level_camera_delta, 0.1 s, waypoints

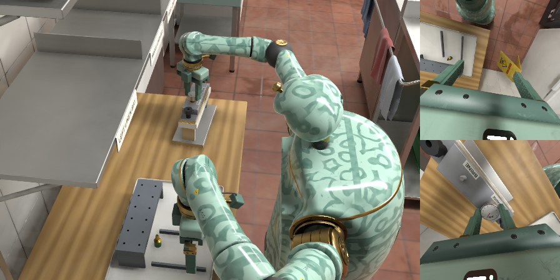R -46 1041 1437, -1 100 0, 78 0 -63, 38. L -19 870 646, 0 100 -1, -11 -1 -99, 110. Base. Camera 1221, 1 66 75, 100 -2 0

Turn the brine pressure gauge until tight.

R500500501500553499490 L500500500501500500500 B500500500
